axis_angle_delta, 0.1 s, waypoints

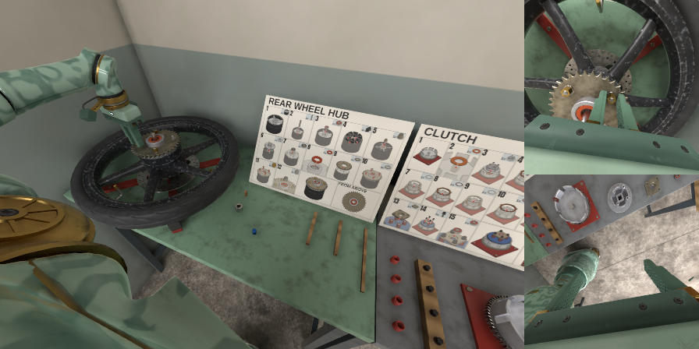R 313 -477 341, 1 1 -100, 1 -100 -1, 110. L 346 666 165, 0 0 -100, -11 99 0, 19. Base. Head 35 45. Camera 151 47 531, 58 41 -71, 57 -82 0

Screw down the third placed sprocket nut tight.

right position: 0.0 0.0 0.0; rotation: -0.47 0.65 -0.60 0.7
left position: 0.0 0.0 -0.1; rotation: 0.00 0.00 1.00 21.9; gripper: 0.0
base: 0.0 0.0 0.0
head: -0.2 0.1
